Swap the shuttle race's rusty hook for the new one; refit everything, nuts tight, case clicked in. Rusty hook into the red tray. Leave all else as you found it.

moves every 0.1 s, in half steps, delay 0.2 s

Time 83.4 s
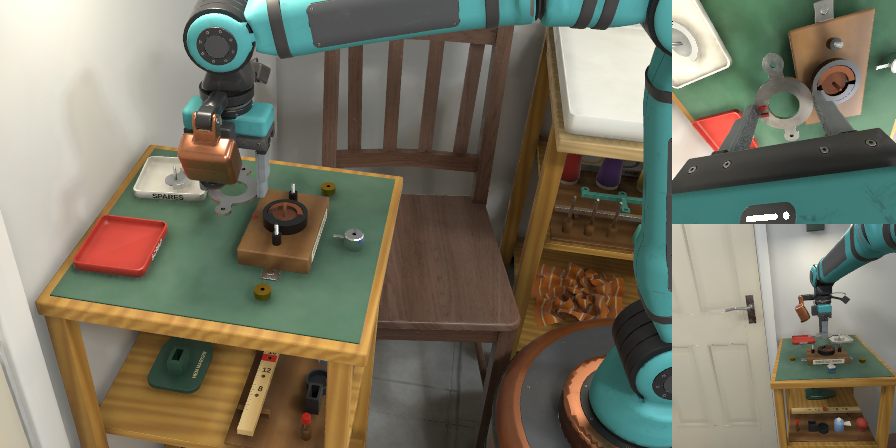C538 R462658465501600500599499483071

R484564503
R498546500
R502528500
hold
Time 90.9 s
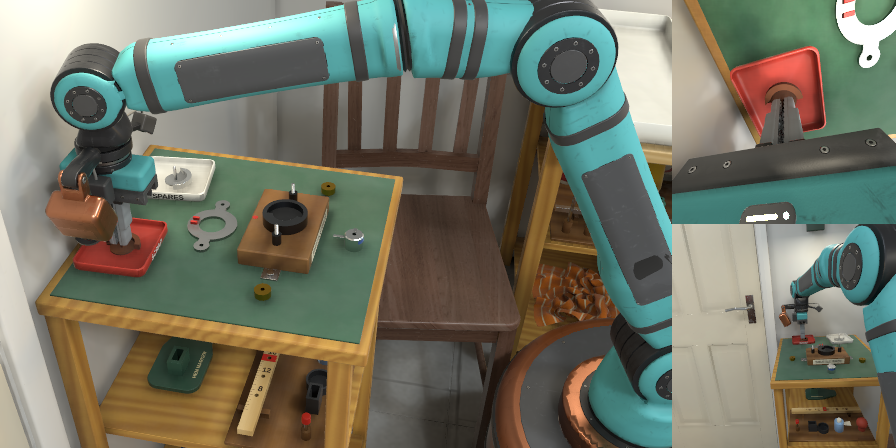C538 R428668451500600500599500483003

hold
R500494502
R504484510500504500500
R508472523500508500500
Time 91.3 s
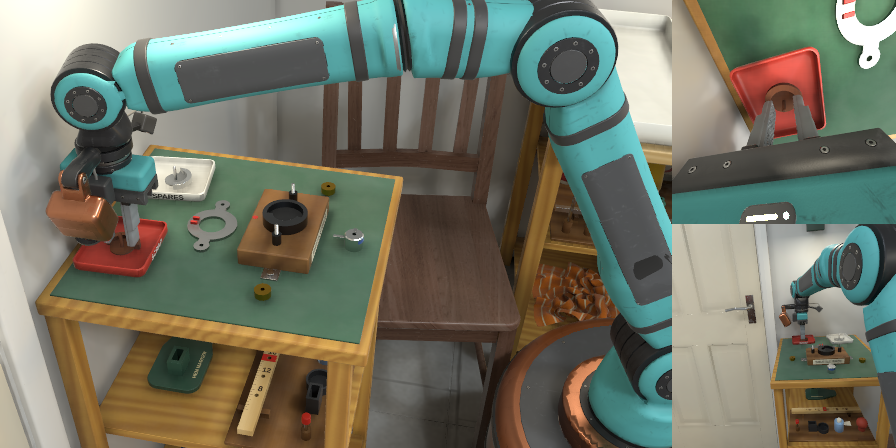C538 R428668451500600500599500483024

R515462548500518500500
R520464573500524500500
R527474594500532500500
R530486606500536500500
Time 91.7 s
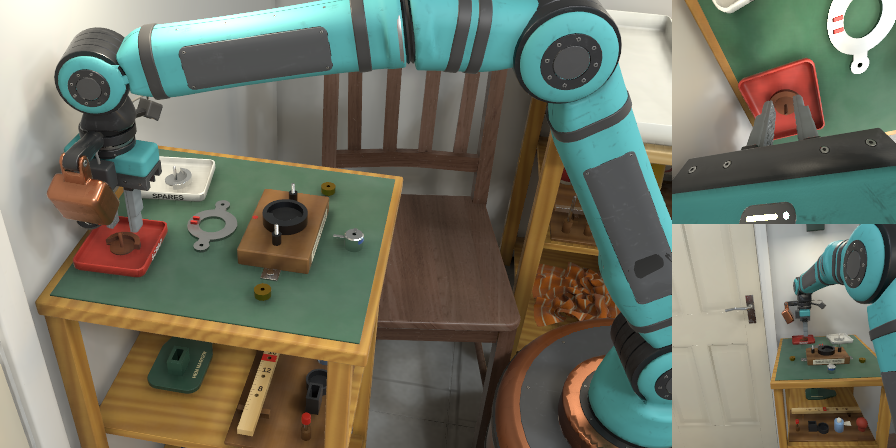C538 R430663458500600500597500474024

R531494612500540500500
R530498613500540500500
R529500608500538500500
R529496596500534500500
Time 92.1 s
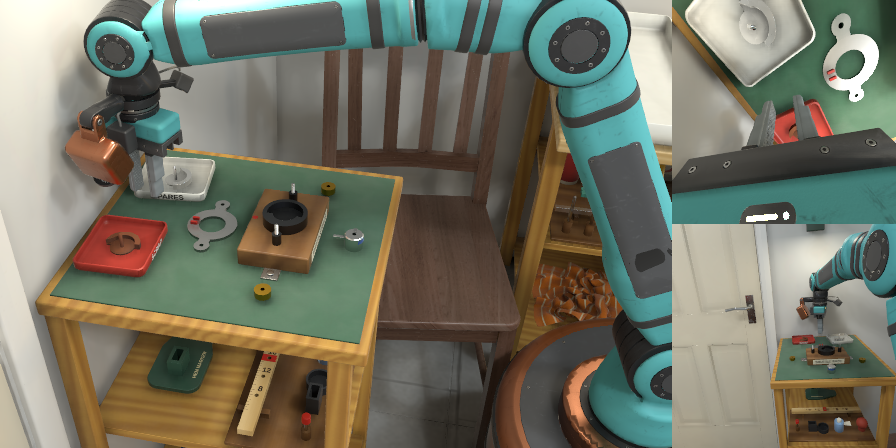C538 R436662479500600500587499450024

R523496575500526500500
R517496554503518501500
R510498530503510500500
hold
